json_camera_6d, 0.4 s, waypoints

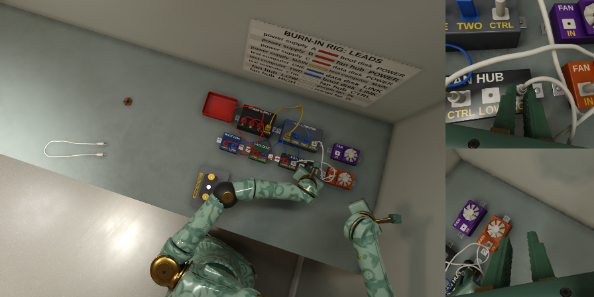R 487 207 980, 51 -9 86, 43 89 -16, 20. L 369 90 1226, 34 -33 88, 81 58 -10, 10. Base. Camera 1272, 1 -19 -98
{"right": {"position": [0.487, 0.207, 0.980], "rotation": [0.745, -0.454, -0.489, 0.434, 0.886, -0.162], "gripper": 0.020}, "left": {"position": [0.369, 0.090, 1.226], "rotation": [0.478, -0.747, -0.462, 0.809, 0.579, -0.101], "gripper": 0.010}, "base": [0.000, 0.000, 0.000]}

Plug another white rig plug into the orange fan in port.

{"right": {"position": [0.487, 0.207, 0.980], "rotation": [0.745, -0.454, -0.489, 0.434, 0.886, -0.162], "gripper": 0.020}, "left": {"position": [0.370, 0.090, 1.234], "rotation": [0.478, -0.749, -0.459, 0.808, 0.580, -0.104], "gripper": 0.000}, "base": [0.000, 0.000, 0.000]}
